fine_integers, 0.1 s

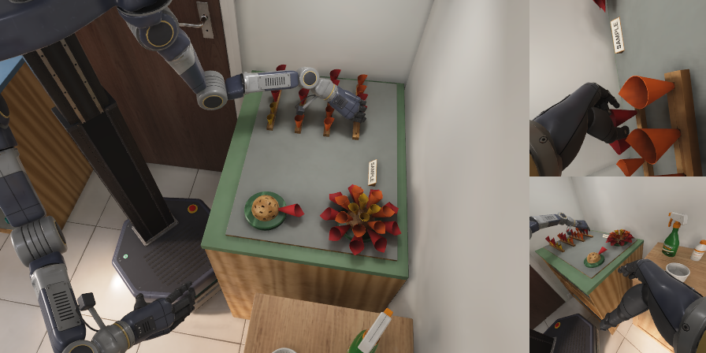R 501 -122 174, -55 42 -72, 52 85 10, 96, tips 15 -12 123, 21 106 124, 4 106 125, -13 107 122, -28 104 102. L 368 711 69, 8 73 -67, -99 13 2, 26, tips 15 -18 125, 15 -75 125, 6 -44 74, -10 -40 66, -21 -40 59. Base. Camera 899 -103 1066, -45 34 -83, 65 76 -5
50071,-12249,17404,-6081,-23266,-3741,9600,1494,-1202,12307,2111,10563,12424,395,10632,12533,-1254,10667,12163,-2815,10435,10223,36816,71063,6854,-16007,18309,7266,2626,1482,-1815,12478,1471,-7519,12548,641,-4362,7391,-969,-4013,6598,-2106,-3956,5936,0,0,0

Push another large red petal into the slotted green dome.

50053,-12278,17404,-6071,-23261,-3759,9600,1492,-1200,12307,2112,10562,12425,393,10631,12533,-1256,10666,12164,-2816,10434,10224,36898,71295,6656,-15992,18304,7264,2563,1510,-1874,12429,1458,-7514,12548,638,-4371,7411,-972,-4042,6576,-2086,-3957,5950,-28,10,2
